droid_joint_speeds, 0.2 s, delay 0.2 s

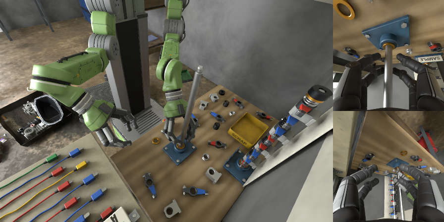R joints 49 -25 41 91 86 -125 -121, 423 -338 848, 54 39 -74, -59 81 0, 48, tips 19 -32 147, 18 32 146, -18 32 147, -18 -32 146. L joints -47 2 35 59 -1 -67 -43, 539 -189 801, 62 -26 -74, 38 92 0, 34, tips 18 25 147, 18 -25 147, -18 -15 144, -18 15 144. Torso joints 693. Base. Camera 694 -448 1285, -46 48 -75, 68 73 5

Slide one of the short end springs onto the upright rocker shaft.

[0.00, 0.02, -0.01, -0.02, 0.00, 0.01, 0.00, 0.62, 0.000, 0.000, 0.000, 0.000, 0.000, 0.000, 0.000, 0.000, 0.000, 0.000, 0.000, 0.000, 0.23, -0.51, 0.14, 0.42, 0.23, 0.04, -0.40, 0.63, 0.000, 0.000, 0.000, 0.000, 0.000, 0.000, 0.000, -0.005, 0.003, 0.000, 0.005, 0.003, 0.000, 0.000, 0.000, 0.00]
